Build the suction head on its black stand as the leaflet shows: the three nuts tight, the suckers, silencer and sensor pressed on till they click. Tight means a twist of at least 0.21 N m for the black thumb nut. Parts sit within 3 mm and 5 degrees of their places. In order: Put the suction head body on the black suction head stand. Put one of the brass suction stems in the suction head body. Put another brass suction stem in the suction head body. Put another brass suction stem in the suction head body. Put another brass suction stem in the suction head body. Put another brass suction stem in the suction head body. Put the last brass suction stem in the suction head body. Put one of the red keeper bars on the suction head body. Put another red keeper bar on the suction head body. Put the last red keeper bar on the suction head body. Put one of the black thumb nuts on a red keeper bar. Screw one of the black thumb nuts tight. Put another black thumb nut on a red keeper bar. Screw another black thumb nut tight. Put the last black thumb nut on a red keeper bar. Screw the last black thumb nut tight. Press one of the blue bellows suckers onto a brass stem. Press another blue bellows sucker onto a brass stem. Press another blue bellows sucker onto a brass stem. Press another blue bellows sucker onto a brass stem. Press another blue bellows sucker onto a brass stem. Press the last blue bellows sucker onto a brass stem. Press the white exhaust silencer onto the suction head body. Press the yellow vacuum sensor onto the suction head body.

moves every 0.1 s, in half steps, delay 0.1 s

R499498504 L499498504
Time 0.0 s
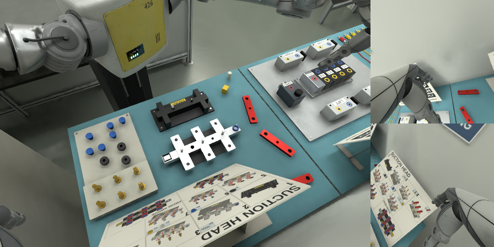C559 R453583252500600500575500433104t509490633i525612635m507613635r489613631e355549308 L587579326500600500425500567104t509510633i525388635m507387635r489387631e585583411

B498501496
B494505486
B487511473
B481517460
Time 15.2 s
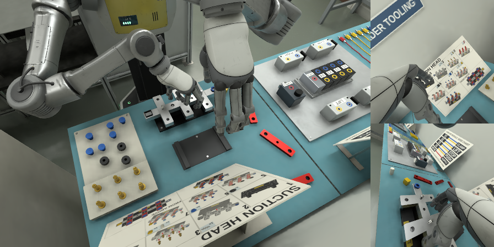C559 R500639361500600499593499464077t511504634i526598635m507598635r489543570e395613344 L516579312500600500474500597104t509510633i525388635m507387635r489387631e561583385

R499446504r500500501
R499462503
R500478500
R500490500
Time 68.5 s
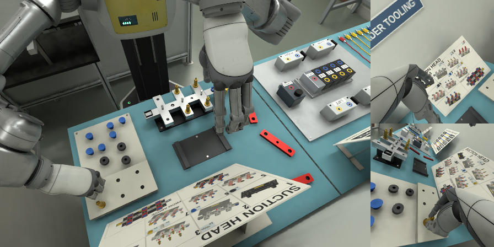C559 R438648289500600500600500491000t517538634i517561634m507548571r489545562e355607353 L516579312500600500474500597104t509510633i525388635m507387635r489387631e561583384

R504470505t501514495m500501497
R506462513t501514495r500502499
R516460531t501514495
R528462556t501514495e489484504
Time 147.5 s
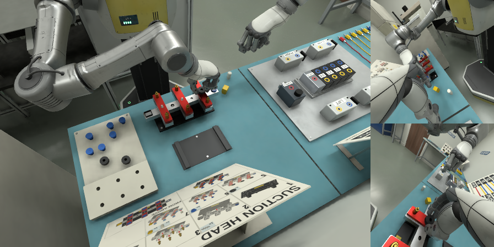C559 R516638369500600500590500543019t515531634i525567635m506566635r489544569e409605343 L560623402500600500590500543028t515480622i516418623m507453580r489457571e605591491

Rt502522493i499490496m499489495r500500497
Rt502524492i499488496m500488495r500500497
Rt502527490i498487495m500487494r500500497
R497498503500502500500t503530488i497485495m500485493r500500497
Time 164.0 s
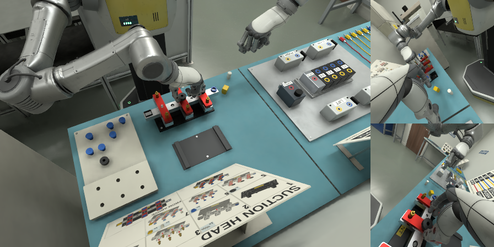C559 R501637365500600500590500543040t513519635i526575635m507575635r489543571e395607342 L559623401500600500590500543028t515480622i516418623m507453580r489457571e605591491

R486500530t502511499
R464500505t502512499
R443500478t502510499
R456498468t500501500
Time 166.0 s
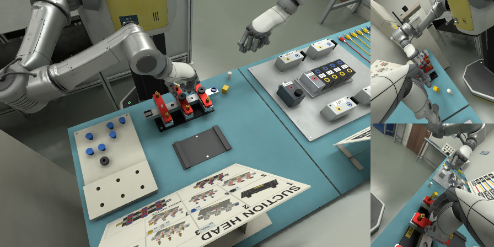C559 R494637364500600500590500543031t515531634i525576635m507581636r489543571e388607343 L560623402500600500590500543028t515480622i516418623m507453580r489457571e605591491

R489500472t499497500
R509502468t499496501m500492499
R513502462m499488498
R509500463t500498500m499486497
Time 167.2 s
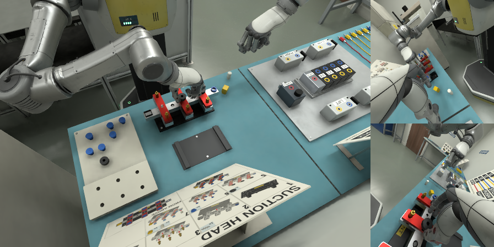C559 R502638364500600500590500543041t513518635i525575635m507575635r489543571e395606342 L559623401500600500590500543028t515480622i516418623m507453580r489457571e605591491

R485498532t502511499
R464498505t502511499
R442500476t502509499
R456500466t500501500
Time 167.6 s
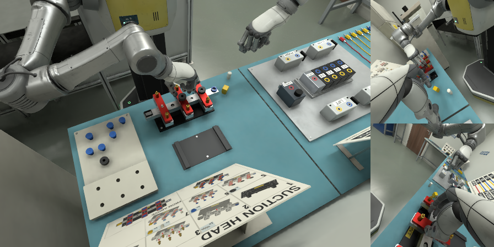C559 R494638364500600500590500543032t515530633i526575635m507580636r489543571e388607343 L560623402500600500590500543028t515480622i516418623m507453580r489457571e605591491

R489498472t499497501
R509500468t499496501m499492499
R513502462m498488498
R509502463m499486497
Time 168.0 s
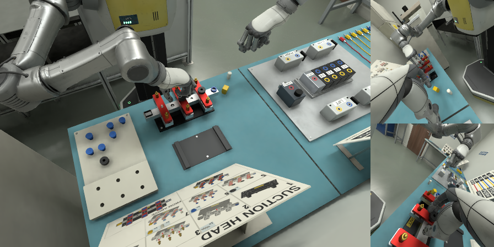C559 R496638359500600501590500543038t515527634i528583636m506580636r489543571e388607343 L560623402500600500590500543028t515480622i516418623m507453580r489457571e605591491

R505500469i498494500m500487497
R500500481i497489499
Ri497486499m500502501
Ri498484498m500505501
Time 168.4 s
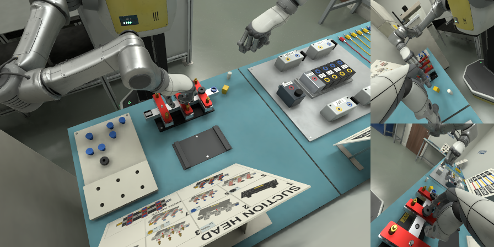C559 R497638355500600501590499543035t515526634i526584636m507572635r489543571e389606343 L560623401500600500590500543028t515480622i516418623m507453580r489457571e605591491

R496500499i498483498
R498500501i499483497
R522500516i499483497m500501500
R548500531i499483496
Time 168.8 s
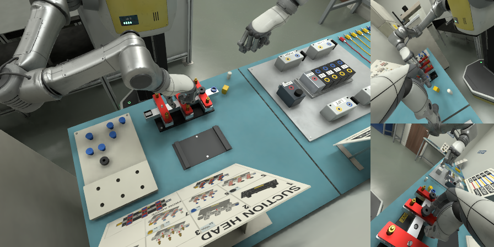C559 R501638357500600500591500542030t515526634i524570634m507575635r489543571e392606342 L560623401500600500590500543028t515480622i516418623m507453580r489457571e605591491

R537500537i500489497
R506498534i501502500
R485498532i501510502
R480498536t501505499i501510503
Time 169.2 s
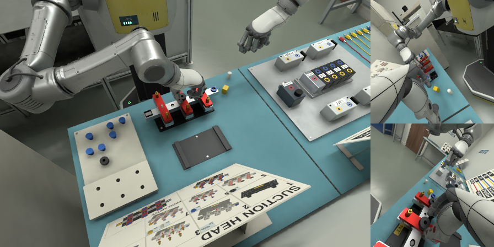C559 R502638363500600500590500543038t513519635i525571634m507576635r489543571e396606342 L560623401500600500590500543028t515480622i516418623m507453580r489457571e605591491

R484498536t502509499i501507502
R489500533t502510498
R469500508t502511498i500501500
R443498480t502509498
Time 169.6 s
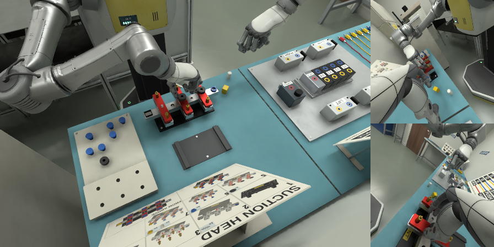C559 R497638366500600500590500543031t515528633i526575636m507576635r489543571e392607343 L560623402500600500590500543028t515480622i516418623m507453580r489457571e605591491

R454498468t500502500
R487500471t499497501
R507502468m499492499
R512502465m498488498
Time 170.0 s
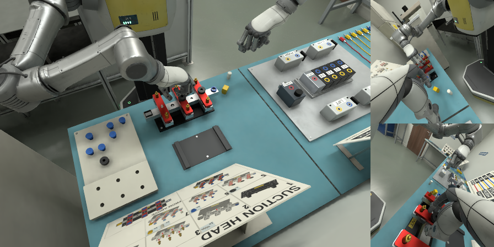C559 R495638361500600500590499543037t515527634i526576636m508585637r489543571e387607343 L560623402500600500590500543028t515480622i516418623m507453580r489457571e605591491

R509500463m498486497
R511500467t500499500m499486496
R530500495i498489498m500491497
R553500523i498487498m501501501
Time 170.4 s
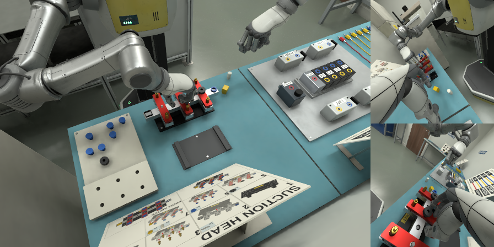C559 R500638357500600501590500543030t515526634i526576635m506569633r489543571e392607343 L559623401500600500590500543028t515480622i516418623m507453580r489457571e605591491

R541498535m501505502
R506498534i500500501
R484498530i500502501m500503501
R479498534
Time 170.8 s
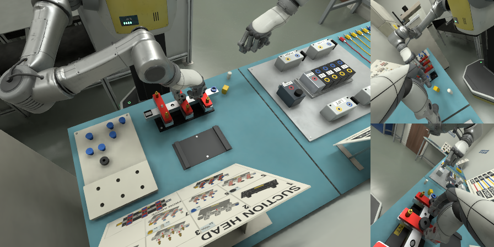C559 R502638363500600500590500543040t513519635i525574636m507575636r489543571e396607342 L560623401500600500590500543028t515480622i516418623m507453580r489457571e605591491

R484498536t501508499i500501500m500501500
R487498533t502510499i500501500
R467498508t502511499
R443500480t502510499
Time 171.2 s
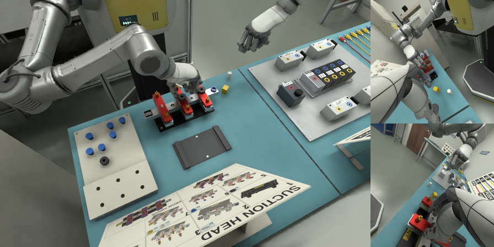C559 R499638367500600500590500543033t515527634i525575636m507576635r489543571e392607343 L560623402500600500590500543028t515480622i516418623m507453580r489457571e605591491

R454500468t500501500
R487498471t500497501
R509500468m499493499
R514502464m498489498
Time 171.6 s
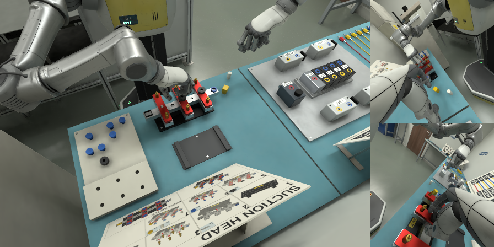C559 R494638362500600500590500543037t515527634i525575636m509585637r489543571e388607343 L560623402500600500590500543028t515480622i516418623m507453580r489457571e605591491

R511500463t500499500m497486497
R512500465m498486496
R532500488i497492499m499489497e534488495
R555500514i495488498m500497499e560490496
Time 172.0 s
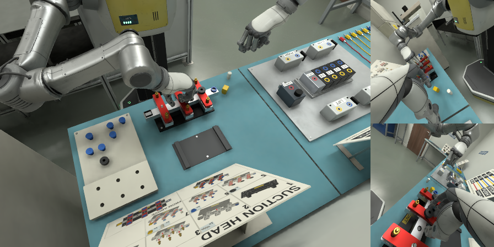C559 R500638357500600501590500543031t514526634i526577636m506570634r489543571e392606342 L559623401500600500590500543028t515480622i516418623m507453580r489457571e605591491

R540498534i498492498m501504501
R507496536i500499500
R483496533i501502501m500504502
R478498536m500502501
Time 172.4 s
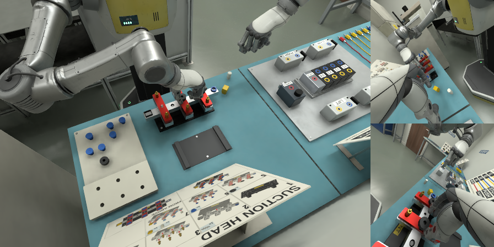C559 R502638362500600500590500543040t513519635i526574635m507575635r489543571e396606342 L560623401500600500590500543028t515480622i516418623m507453580r489457571e605591491

R485498538t501508498
R488498535t502511499
R467498508t502511498
R443498478t502510499
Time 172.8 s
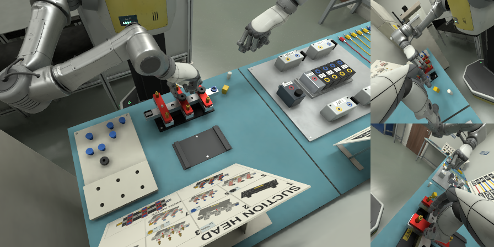C559 R497638366500600500590500543031t515528634i526575636m507575635r489543571e392607343 L560623402500600500590500543028t515480622i516418623m507453580r489457571e605591491

R454500466t500501500
R487500471t499497501
R507500470
R514500464m498489498
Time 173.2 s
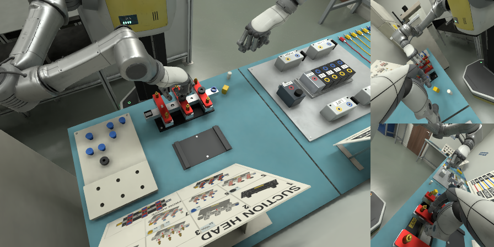C559 R494638362500600501590499544037t515527634i526575636m510585637r489543571e387606343 L560623402500600500590500543028t515480622i516418623m507453580r489457571e605591491

R512500458m497487497
R511500461t500499500m498486497
R517500482m498486496
R525496507i495487498m499496499
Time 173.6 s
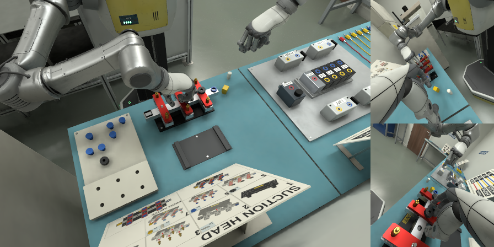C559 R498638356500600501590500543033t515526634i527580636m506570634r489543571e390606343 L560623401500600500590500543028t515480622i516418623m507453580r489457571e605591491

R513494527i497488498m500503501
R494494535i498494499m501506502
R489496524i500501500
hold
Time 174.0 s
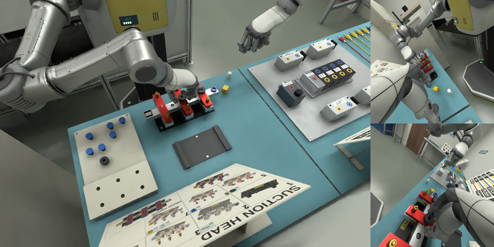C559 R499637362500600500590500543032t514526634i525573635m507575635r489543571e392606342 L560623402500600500590500543028t515480622i516418623m507453580r489457571e605591491

Ri501503501
R498500501
Rt500502500i501500500m500498500
Rt501506500i500495500m500495500
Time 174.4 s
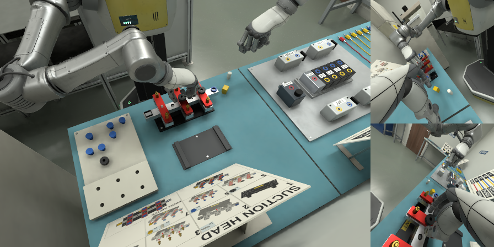C559 R499638361500600500590500543033t515526634i525575636m507575635r489543571e392606342 L560623401500600500590500543028t515480622i516418623m507453580r489457571e605591491

R499498503i500494500m500495500
Rt501505500i500495500m500495500
Rt501504500i500494500m500495500
R498500501t500499500i500494500m500499500
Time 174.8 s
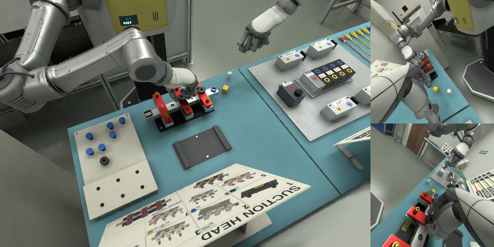C559 R499638362500600500590500543022t515531635i526569636m507569636r489543571e392606342 L560623402500600500590500543028t515480622i516418623m507453580r489457571e605591491

Ri500496500
Rt501513497i499495498m500494498r500500499
Rt503526492i498490496m499488495r500500497
Rt503530489i498487495m499486494
Rt503525491i498489496m499488495r500500497
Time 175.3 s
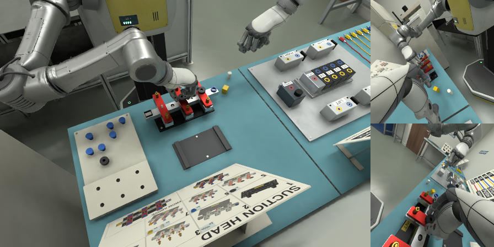C559 R499638362500600500590500543019t516533634i526567636m506568635r489543569e392606342 L560623402500600500590500543028t515480622i516418623m507453580r489457571e605591491

Rt503526490i498488495m500487494r500500497
Rt502526490i498487495r500500497
Rt503529489i498486495m500485494r500500497
R498498501500502500500t503530488i497486495m499485493r500501497
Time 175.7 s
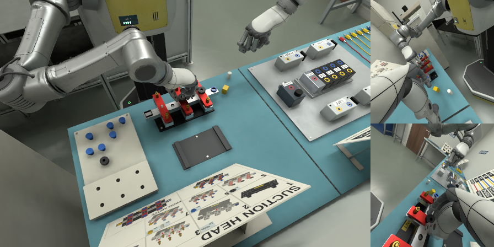C559 R499638361500600500590500543018t516533634i526566635m507568635r489543565e392606342 L560623402500600500590500543028t515480622i516418623m507453580r489457571e605591491

R498498501500522500500t503530488r500501497
R499498503500544500500t503531488i497485495m499484493r500501497
R499498503499556498500t503531487r500501498
R498498501499560498500t503531487
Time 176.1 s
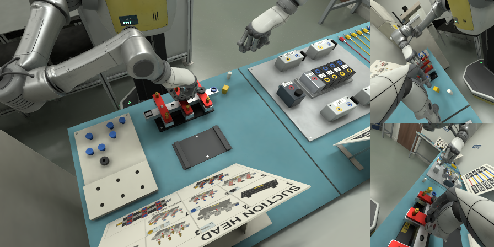C559 R499638361500600500599500517017t516533634i526566635m506567635r489545561e390607343 L560623402500600500590500543028t515480622i516418623m507453580r489457571e605591491

R499498503500560500500t503532487r500502499
R499498503500560500500t503531487i496485494
R499498503499558498500t503531487
R499498503497556499500t503531487
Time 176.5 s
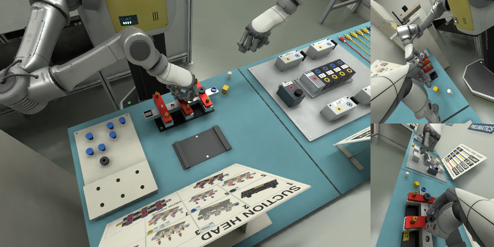C559 R499638362500600501597500474017t516533634i527565635m506567635r489547560e391611343 L560623402500600500590500543028t515480622i516418623m507453580r489457571e605591491

R498496501498538501500t503531487
R497496499500516500500t503531487
R497498499500506500500t503531487i497487495
Rt503532487
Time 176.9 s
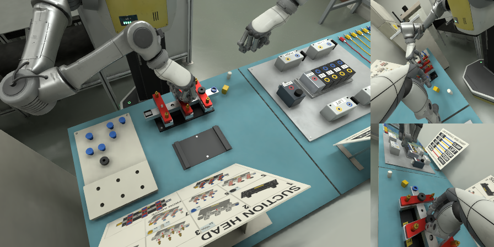C559 R499638362500600500591500459017t516533634i527565635m506568635r489547560e394612343 L560623402500600500590500543028t515480622i516418623m507453580r489457571e605591491

Rt503531487
Rt502526491i497489496m500487495
R497496499t501510497i498496498m500495498
Rt500499500i500501500m499500500
R497496499m499500500
Ri500501500m500501500
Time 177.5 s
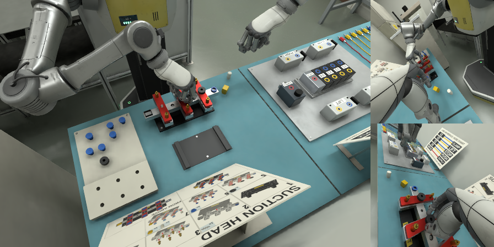C559 R499638362500600500591500458021t515531634i528566635m506569636r489547560e394611343 L560623402500600500590500543028t515480622i516418623m507453580r489457571e605591491

Rt500500499
R498496501t500499500i499502500m500503500
R498484501t499495500i500507500m500506500r500499503
R494470500500498500500t499491500i500512500m500509500r500498506
R473462494500492500500t498490500i498513500m501510500r500497507
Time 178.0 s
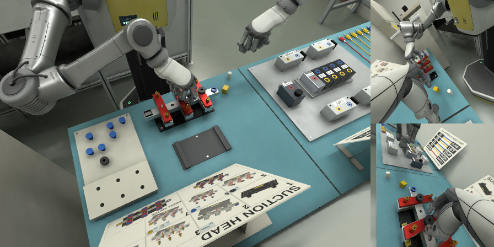C559 R499635361500600500591500458033t515526634i528574635m506575636r489545563e394609343 L560623401500600500590500543028t515480622i516418623m507453580r489457571e605591491

R448460483500484500500i498508500r500498507
R421476470500476500500
R404498463500470500500t500499500r500500503
R399514459500468500500
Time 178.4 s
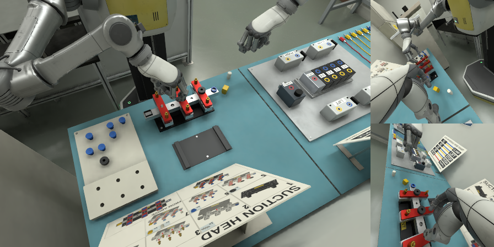C559 R481630354500600499597499477047t513519634i526582635m507582636r489543571e375605345 L560623402500600500590500543028t515480622i516418623m507453580r489457571e605591491

R402518455501468502500
R407520450501466502500
R410520442502466499500
R414522435502466499500
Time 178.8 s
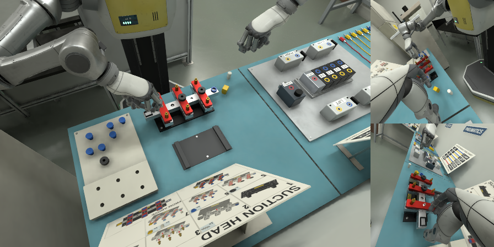C559 R462635343501600500600499501047t513519634i526582635m507582636r489543571e353603353 L560623402500600500590500543028t515480622i516418623m507453580r489457571e605591491

R420520427501468502500
R428520420501468502500
R436520417501468502500
R439520414499468503500
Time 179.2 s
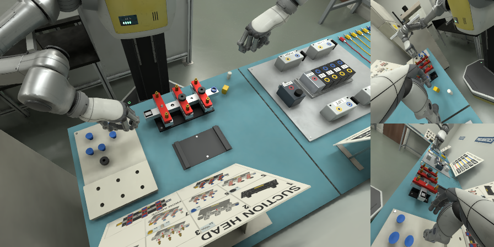C559 R447640325501600500597499525047t513519634i526582635m507582636r489543571e347602357 L560623402500600500590500543028t515480622i516418623m507453580r489457571e605591491

R442524416499470503500
R452528429501474502500
R464530444499480503500
R478526469499488503500
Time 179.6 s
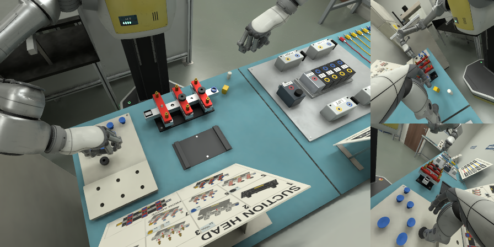C559 R438645312501600501591499541047t513519634i526582635m507582636r489543571e351605355 L560623401500600500590500543028t515480622i516418623m507453580r489457571e605591491

R491520490
hold
R499504503498500501500
hold
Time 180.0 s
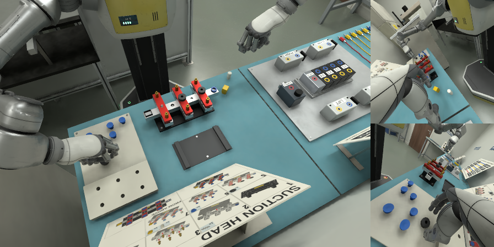C559 R437648311500600500590500543047t513519634i526582635m507582636r489543571e351606354 L560623402500600500590500543028t515480622i516418623m507453580r489457571e605591491

hold
L499498503
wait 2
R498510501t501504500i500497500m500496499
R498522501t501507500i500494500m500492499
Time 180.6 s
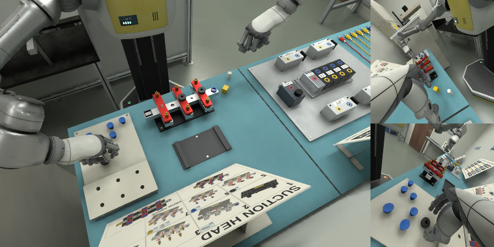C559 R437650311500600500590500543043t514521634i526580635m507580635r489543571e351607355 L560623402500600500590500543028t515480622i516418623m507453580r489457571e605591491

R498528501t502510500i500491500m500490500
R498526501t502511500i500490500m500489500
R499520503t500501500i500498500m499500500
R499512503t500505499i500497500m500498499r500500499
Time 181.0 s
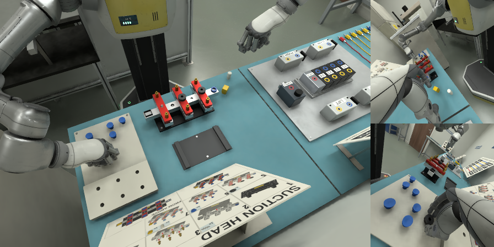C559 R437655311500600500591500542026t515529634i526572635m507572635r489543571e352610355 L560623402500600500590500543028t515480622i516418623m507453580r489457571e605591491

Rt501511497i499495499m500495498r500500497
Rt501518495i499491498m500490497
Rt501514496r500500497
Rt501514496i499492498r500500497
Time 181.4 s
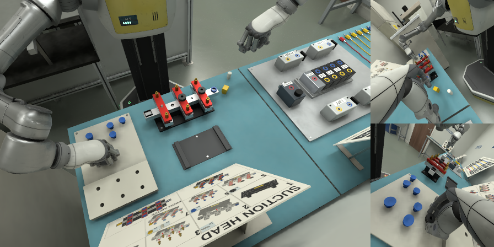C559 R437655310500600500591500543020t516534633i526570635m507569634r489544567e352610355 L560623402500600500590500543028t515480622i516418623m507453580r489457571e605591491

Rt501514496r500500497
Rt501514496i499492498r500500497
R499496503t501514496r500501497
R499486503t501514496r500501497
